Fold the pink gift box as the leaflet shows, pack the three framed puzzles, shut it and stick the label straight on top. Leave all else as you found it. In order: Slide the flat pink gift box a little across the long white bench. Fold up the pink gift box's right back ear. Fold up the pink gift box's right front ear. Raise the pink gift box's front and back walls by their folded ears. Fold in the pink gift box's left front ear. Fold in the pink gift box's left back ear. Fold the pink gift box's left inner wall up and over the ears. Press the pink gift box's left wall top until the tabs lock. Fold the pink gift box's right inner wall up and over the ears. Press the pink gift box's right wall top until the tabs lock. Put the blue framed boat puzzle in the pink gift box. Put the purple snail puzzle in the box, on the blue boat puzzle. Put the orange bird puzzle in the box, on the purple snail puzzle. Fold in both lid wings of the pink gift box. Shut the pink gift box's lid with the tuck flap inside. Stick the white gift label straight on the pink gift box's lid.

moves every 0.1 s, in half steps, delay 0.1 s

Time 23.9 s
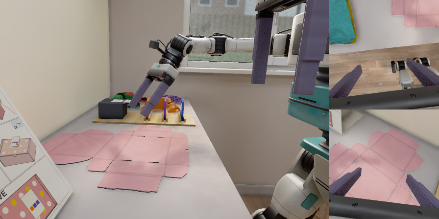C513 R475545431447581476460501591128e554486509 L542513341500600500498500600128e603440297

R546506552506536467500e499476496
R540498547508530473500e500478498
R535496541509526479500e499480494
R528496534508522483500
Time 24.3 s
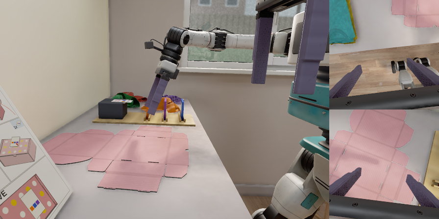C513 R485547444467594493489504599128e554481508 L542514341500600500498500600128e602440297

R523492527506516487500
R516494518503512490500
R511496511503508494500
hold
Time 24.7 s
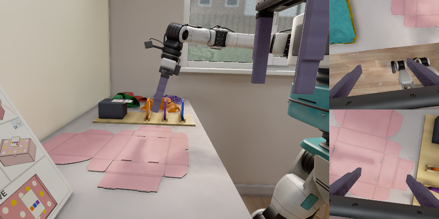C513 R490546449475597500501501600128e554478507 L542513341500600500498500600128e603441297

hold
hold
R500500500500500500460 L489506509500500502500
R500500500500500500460 L475514521499500504492
R498502500500500500460 L457526537499500506500
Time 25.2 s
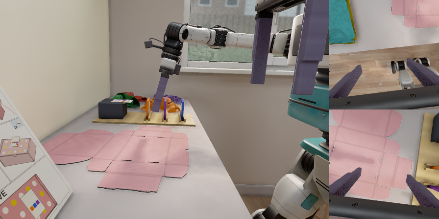C513 R490545449476597500502500600128e554478507 L541514342499600500498500600128e602440297

R498502500500500500460 L441536549501502506474
R500500500500500500460 L430542558501502508500e427510533
R500500500500500500460 L428544561501502510460e422530528
R500500500500500500460 L426544561500502512476e427528535
